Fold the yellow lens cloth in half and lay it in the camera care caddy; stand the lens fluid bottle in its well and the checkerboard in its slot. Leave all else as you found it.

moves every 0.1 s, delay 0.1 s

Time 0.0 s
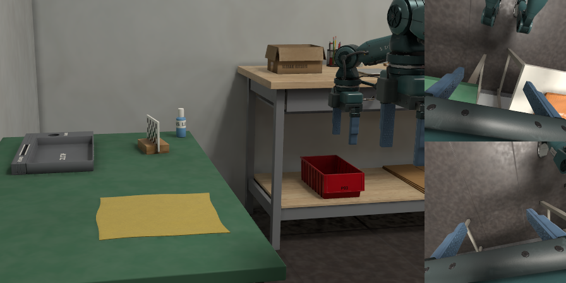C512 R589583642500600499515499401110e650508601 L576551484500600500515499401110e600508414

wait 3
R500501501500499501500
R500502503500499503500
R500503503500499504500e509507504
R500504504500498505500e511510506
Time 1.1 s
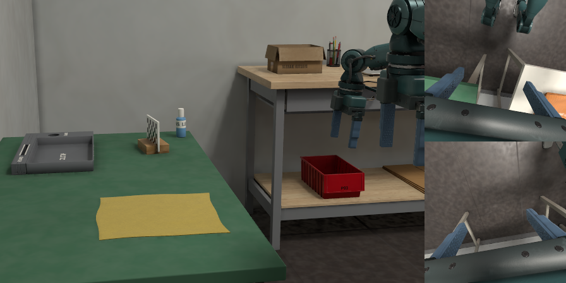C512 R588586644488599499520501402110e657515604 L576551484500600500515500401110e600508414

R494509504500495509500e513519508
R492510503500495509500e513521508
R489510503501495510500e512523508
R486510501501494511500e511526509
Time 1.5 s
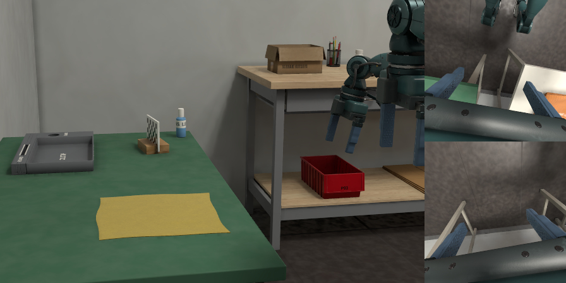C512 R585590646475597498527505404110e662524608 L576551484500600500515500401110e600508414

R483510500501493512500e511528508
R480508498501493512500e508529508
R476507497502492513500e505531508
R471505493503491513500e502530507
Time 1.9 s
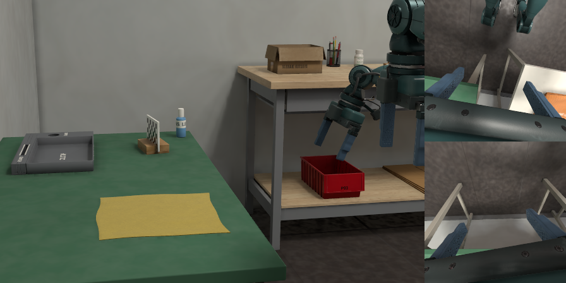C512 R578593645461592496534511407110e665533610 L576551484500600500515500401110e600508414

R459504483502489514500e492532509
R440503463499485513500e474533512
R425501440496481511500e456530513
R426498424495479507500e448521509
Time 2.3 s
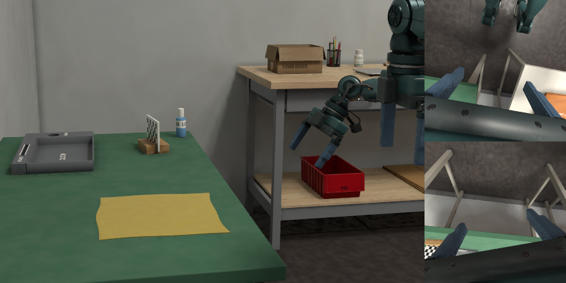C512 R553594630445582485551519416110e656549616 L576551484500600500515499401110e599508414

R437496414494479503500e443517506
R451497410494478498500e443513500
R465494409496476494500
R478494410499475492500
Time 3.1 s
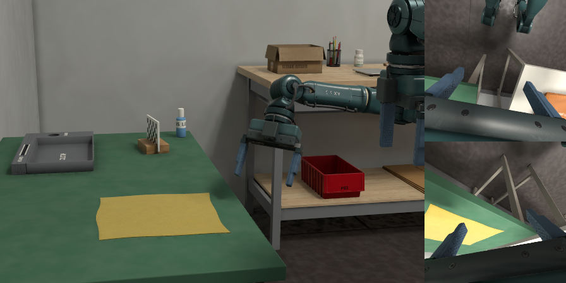C512 R528587560479588456594505466110e610551609 L576551484500600500515499401110e600508414

R508481447511481494500e462480476
R510482453513483496500e466478475
R511482461513485497500e472475475
R511482467513487497500e478474476
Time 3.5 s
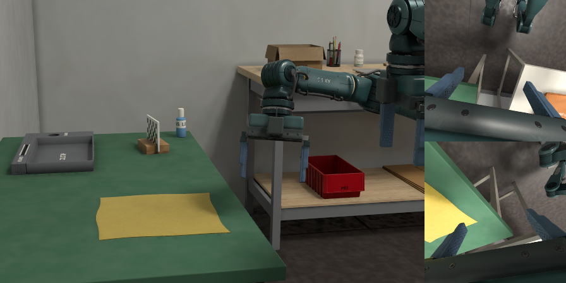C512 R531580542494594468599503489110e598544602 L576551484500600500515499401110e600508414

R511483473513489498500
R510485478513491499500
R509487483512492500500e488481480
R508488486511493500500e492480482
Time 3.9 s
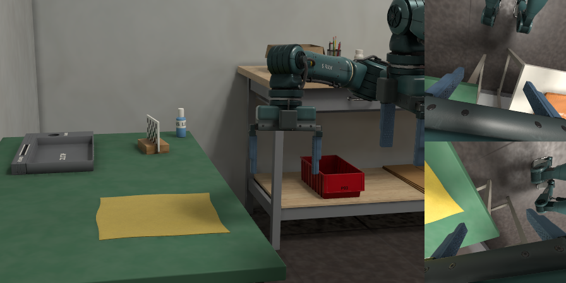C512 R536572530500599488600501506110e589533590 L576551484500600499515499401110e600508414

R507489489509495500500
R506492492507496500500
R504494495505497500500
R502496497503499500500
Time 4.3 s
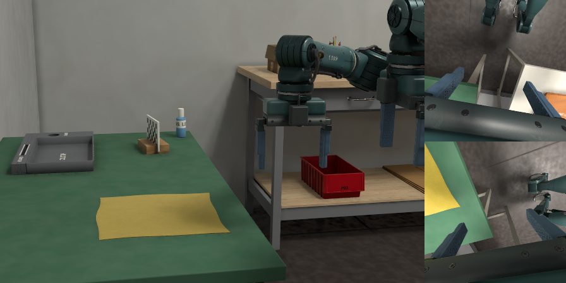C512 R539569527500600499599500512110e587528585 L576551484500600500515499401110e600508414

R501498499
hold
hold
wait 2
B501498500
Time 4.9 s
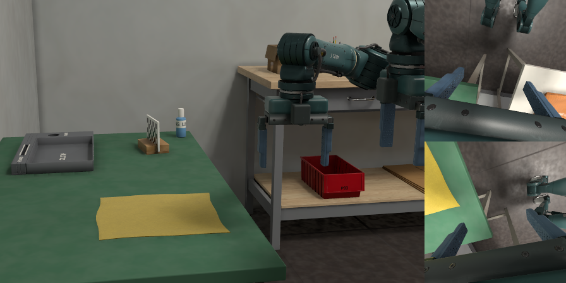C512 R539568527500600500599500512110e587527584 L576551484500600500515499401110e600508414

B503495500
B506491501
B508487501
B510483501
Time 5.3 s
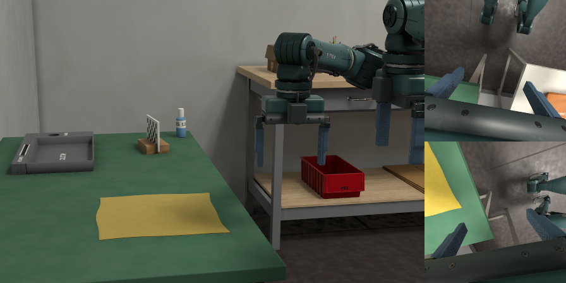C512 R536568529500600500599500512110e584527587 L573551486500600500516500401110e597508417

B511481501
B513478501
B515475501
B517472502
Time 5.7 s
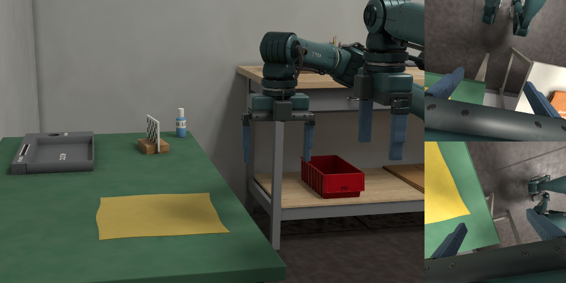C512 R530568537500600500599500512110e577527595 L567551494500600500516500401110e591508425

B519470502
B520468502
B521466502
B522463502
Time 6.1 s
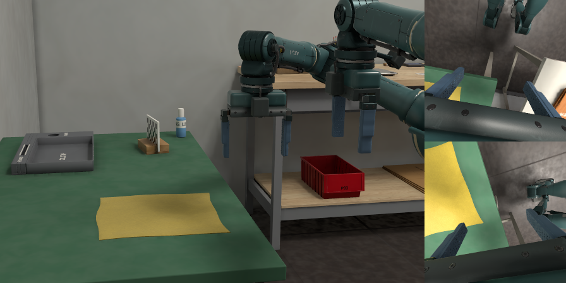C512 R519568548500600500599500513110e566527606 L557551506500600500516500401110e581508436

B523462502
B524461502
B524460502
B524460502
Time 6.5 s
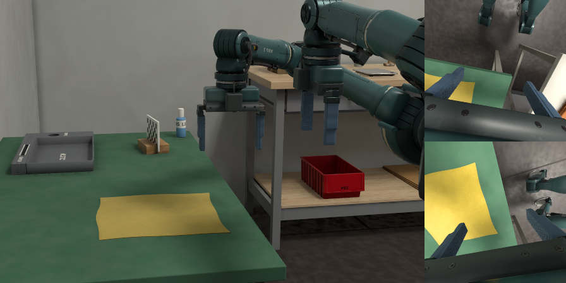C512 R506568562500600500599500514110e553527621 L544551520500600500517500401110e569508450

B524460502
B525459503
B525459503
B524460502
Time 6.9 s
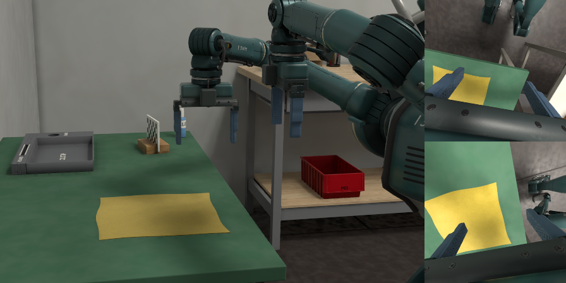C512 R495568574500600500599500514110e543527631 L533551533500600500518500402110e560508461

B523462502
B523463502
B522464502
B521466502
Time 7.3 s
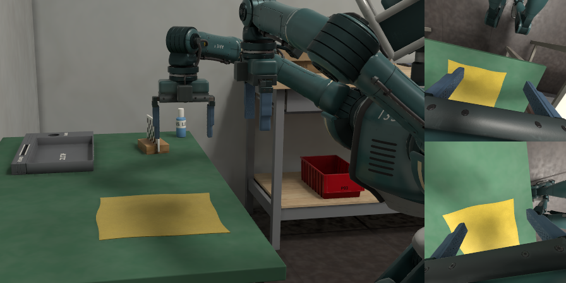C512 R481568589500600500599500515110e527527648 L519551548500600500518499402110e545508479

B519468502
B518470502
B516473501
B515476501
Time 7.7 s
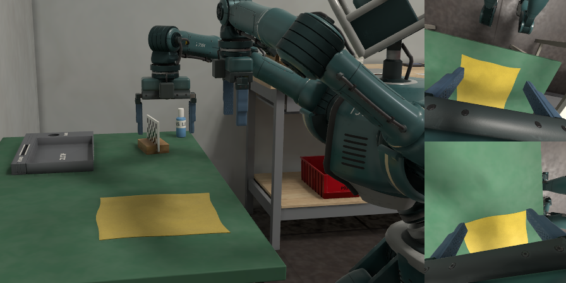C512 R471568600500600500599500515110e517527659 L509551558500600500519499402110e535508489

B513479501
B511482501
B509485501
B507489501
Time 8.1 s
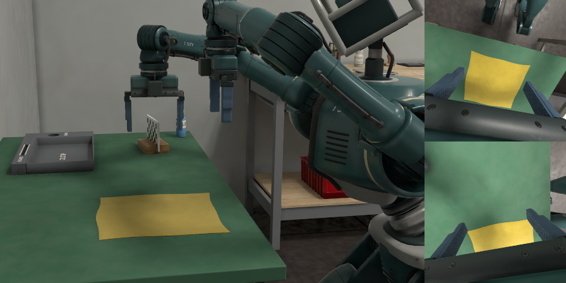C512 R465568606500600500599500516110e511527664 L504551565500600500519499402110e531508495

B504493501
B502496500
hold
hold
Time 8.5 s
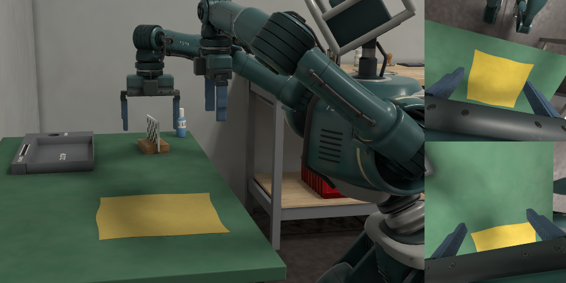C512 R463568608500600500599500516110e508527667 L502551567500600500519499402110e528508498

hold
R500501498500500500460 L499503497500497500460
R501503495500500500460 L496506494500494500460
R501506491500500500460 L493511489500489500460
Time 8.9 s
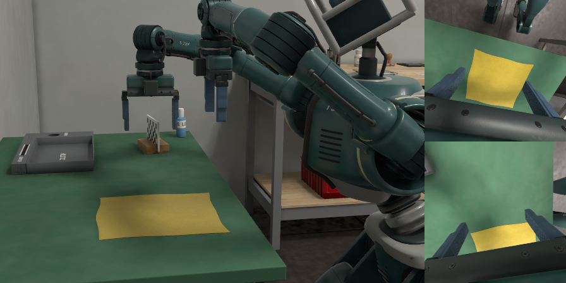C512 R463569608500600500599500516100e508527667 L501552566500600499522499402102e528508497

R502509488500500500460 L491514485500484500460
R502510487500500500463 L490517483500481500461
R502510486 L489518482500480500500
R502510485 L488519481500480500500
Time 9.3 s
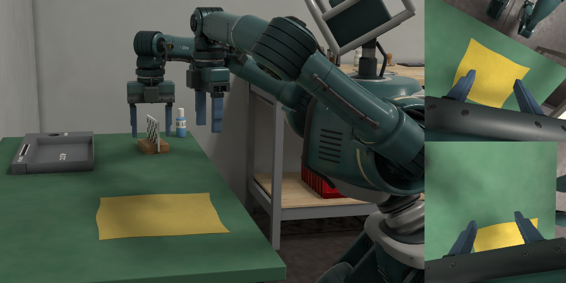C512 R464572603500600500599500516064e507528665 L498558560500600500544499410066e528510493

R502511485 L488518481500480500500
R502511485 L489518482500480500500e503503488
R502510485 L489518482500480500500e503503488
R502510485 L488518481500480500500e503504488
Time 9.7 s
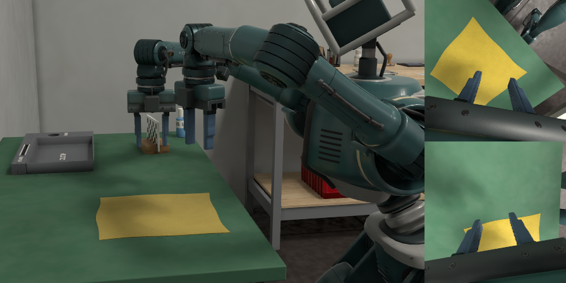C512 R465577596500600500599500516050e504528662 L493566552500600500568499427050e528512487

R502510485 L488518481500480500500e502505489
R502511486 L488518481500480500500e502505489
R502511486 L489518482500480500500
R503511486 L489519482500480500500
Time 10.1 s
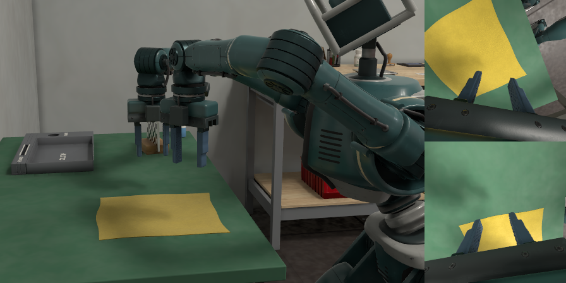C512 R466582590500600500599500516050e501529657 L487574543501600500588499453050e529515482

R502510485 L489518482500480500500
R502510485 L488518481500480501500
R502510485 L488518481500480501500
R502510485 L489518482500480500500
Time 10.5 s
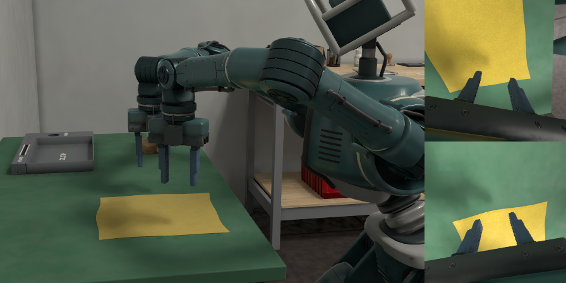C512 R467586583500600500599500516050e499531652 L482582536500600500598500480050e529518478

R502510486 L489518481500480500500
R502510486 L489518482500481500500
R502510487 L489517483500483500500e500503497
R502507490 L492512488500487500500e500501498
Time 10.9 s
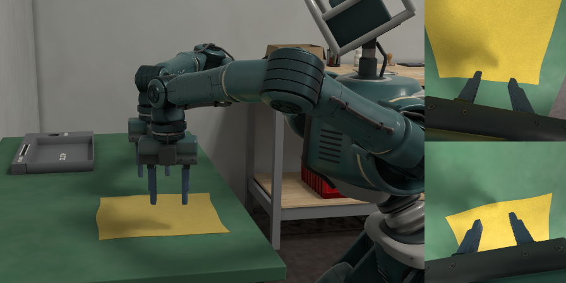C512 R468590577500600500599500516050e497532648 L478589528500600500600500508050e529521475

R501504494 L495507492500491500500
L498504496500495500500
R500501499 L499502498
hold
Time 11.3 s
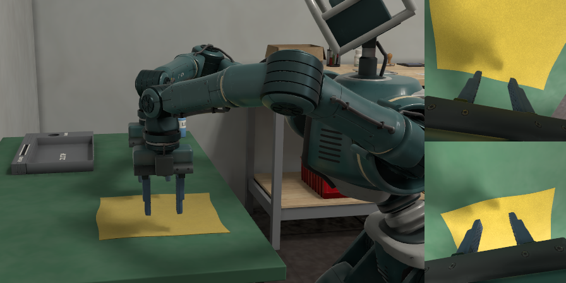C512 R468591576500600500599500516050e496532646 L476592526500600500599500516050e529521475

hold
R500505500 L499504500
R500511500 L499510501
R501517501 L499516502
R501520501 L500519502
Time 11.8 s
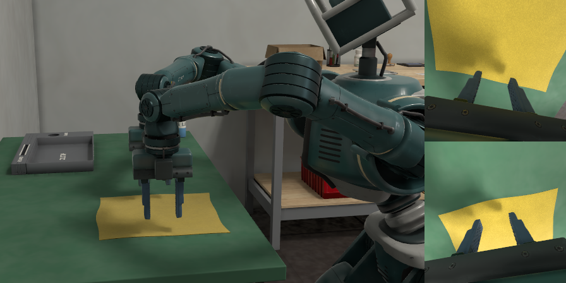C512 R468595576500600500599500516050e496534647 L476595526500600500599500516050e528523475

R501519501 L500518501
R500516500 L500515500
R500510500 L500510500
R500506500 L500506500
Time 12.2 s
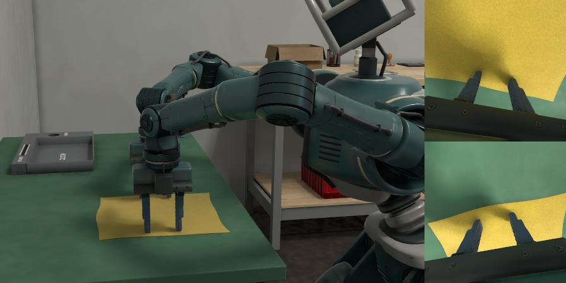C512 R468602576500600500599500516050e495536647 L476601526500600500599500516050e527525475

L500505500
R500504500 L500505500500500500500
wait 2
R500504500501500500490 L500505500500500500490
R500504500501500500490 L500505500500500500490
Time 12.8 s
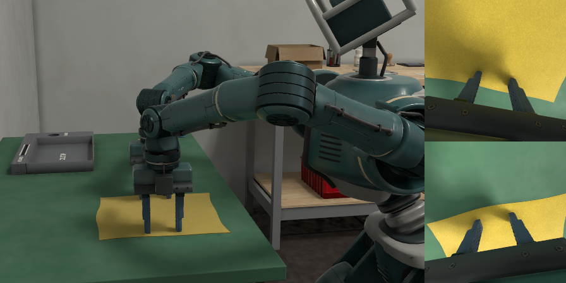C512 R469602576500600500599500516046e495537646 L476601526500600500599500516049e527525475

R499504500500500500490 L500505500500500500490
R499504500499500500490 L499505500500500500490
R499504500500500500490 L499505500500500500490
R499504500500500500490 L499505500500500500490
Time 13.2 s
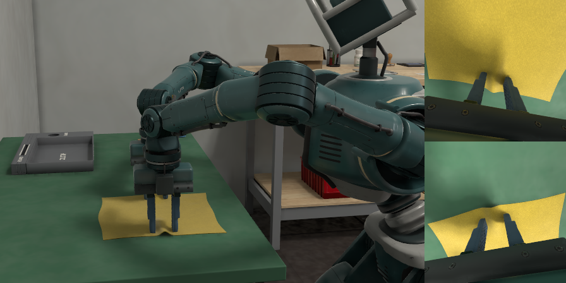C512 R469602576500600500599500516028e495537646 L476601527500600500599500516031e527525475

R498504500500500500490 L499505500500500500490
R498504501500500500490 L499505499500500500490
R499504501500500500490 L499505499500500500490
R499504501500500500493 L499505499500501500493
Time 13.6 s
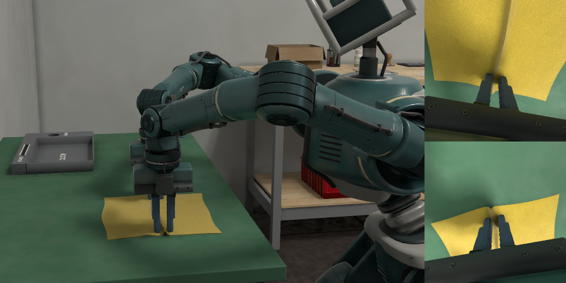C512 R469602576500600500599500516009e495537646 L476601527500600500599500517014e526525476

R499504500500500500495 L499505499500501500493
hold
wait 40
R500500500 L499501499
R500494500 L499495499
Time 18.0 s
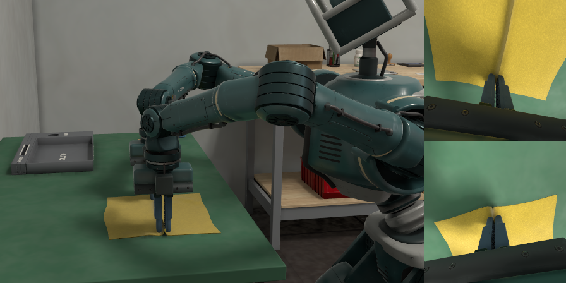C512 R469602576500600500599501516002e495537646 L476601527500600500599500516004e527525475

R500482500 L500484499500500500495
R500470500 L500471500
R500459501 L500460500e509482502
R499453501e507477498 L499453500e511480503
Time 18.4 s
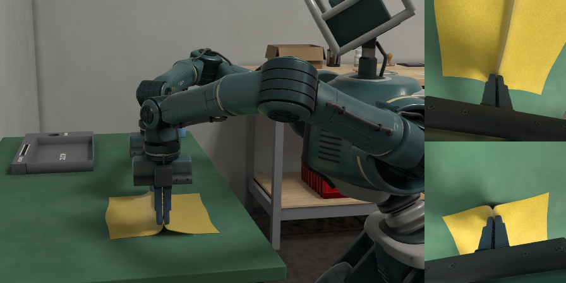C512 R469593576500600500599500516002e496532647 L476593526500600500599500516002e529521475

R500447500 L500447500e510479505
R500443500 L500443499e510480506
R500443500 L500443499e509481509
R500443500 L499443500e508482511
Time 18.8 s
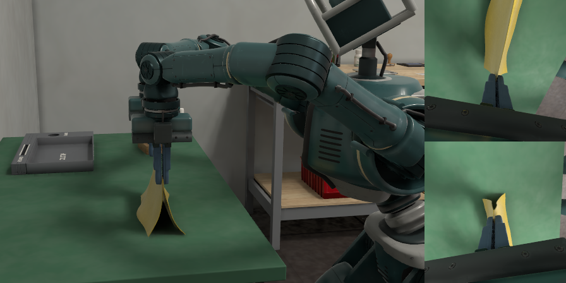C512 R468570576500600500599500516002e500522645 L476570526500600500599500516002e533512478

R500445500 L500445500e506483513
R500450500e513473488 L500450500e505485514
R500461500e513476489 L500462500
R501474500e510482492 L500475499
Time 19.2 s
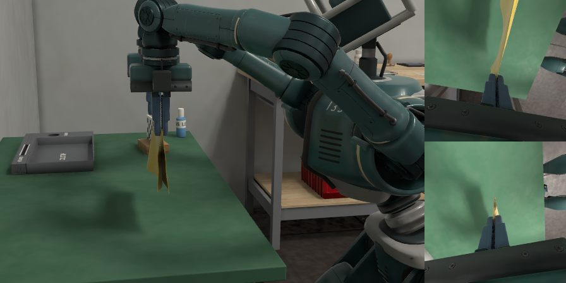C512 R468548576500600500599500516002e504512640 L476548527500600501599500516002e536506483

R500488500e506491496 L499489499
L499496500
R499500501500500500500
hold
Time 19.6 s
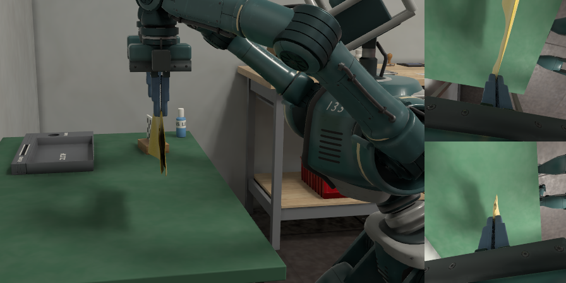C512 R469543576500600500599500516002e506509638 L476543526500600500599500516002e536505484

hold
hold
hold
hold
